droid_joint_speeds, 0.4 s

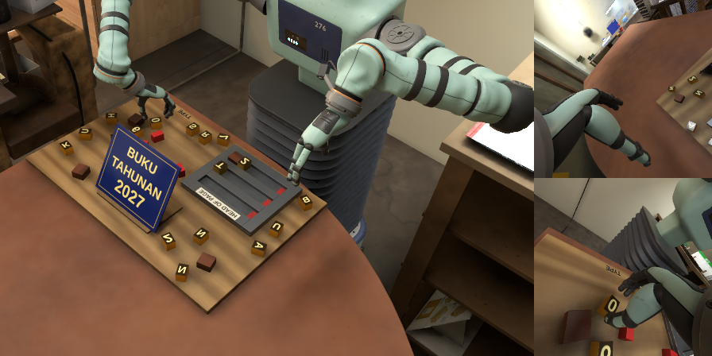R joints 66 74 -74 104 147 -98 -85, 374 -278 797, 0 1 -100, -87 49 0, 42, tips 13 12 105, 18 67 106, 3 67 105. L joints 81 91 -45 123 110 -95 84, 485 278 1070, 0 0 -100, -100 0 0, 81, tips 13 10 103, 18 -89 104, 3 -90 105. Torso joints 193. Base. Camera 1137 648 1771, -58 -41 -71, -64 76 9

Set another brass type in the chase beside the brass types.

[-0.01, 0.00, 0.00, -0.01, -0.01, 0.00, -0.02, 0.47, 0.000, 0.000, 0.000, 0.000, 0.000, 0.000, 0.000, 0.000, 0.000, 0.00, 0.00, 0.00, 0.00, 0.00, 0.00, 0.00, 0.00, 0.000, 0.000, 0.000, 0.000, 0.000, 0.000, 0.000, 0.000, 0.000, 0.000, 0.000, 0.000, 0.000]
